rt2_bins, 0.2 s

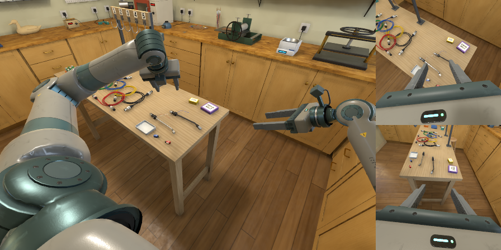R 685 140 999, 9 80 -60, 99 -12 -1, 84. L 544 516 1072, 50 35 -79, 66 -75 8, 70. Camera 121 56 1422, 57 47 -67, 64 -77 0

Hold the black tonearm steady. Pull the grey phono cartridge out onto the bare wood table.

0 125 161 111 128 128 122 103 145 133 101 123 137 156 128
